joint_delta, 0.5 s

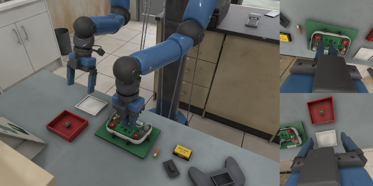R joints -12 1 107 -4 -88 11, 506 -145 987, 35 0 -94, 0 -100 0, 94. L joints -13 20 76 0 -97 14, 545 105 943, 0 0 -100, 0 -100 0, 19. Torso joints 831. Base. Camera 934 371 1472, -67 -38 -64, -50 87 0

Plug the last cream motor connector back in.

L622515442499543378500 B500500500
